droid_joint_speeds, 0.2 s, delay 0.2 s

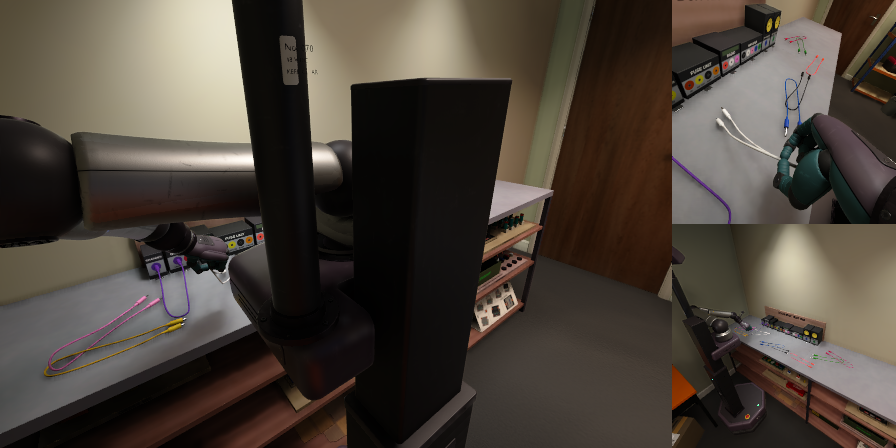R joints -95 80 -67 113 45 43 104, 426 150 122, 34 2 -94, 7 -100 0, 0, tips 18 38 106, 19 51 108, 7 45 63, -10 43 56, -22 42 51. Torso joints 804. Base. Camera -311 278 515, 76 -53 -38, -58 -81 -3

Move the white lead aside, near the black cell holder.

[0.12, -0.34, -0.49, -0.17, -0.36, 0.36, -0.24, 0.99, 0.001, 0.011, -0.006, 0.002, -0.011, -0.009, 0.000, 0.000, 0.000, 0.000, 0.000, 0.000, 0.000, 0.000, 0.000, 0.005, 0.000, 0.000, 0.00]
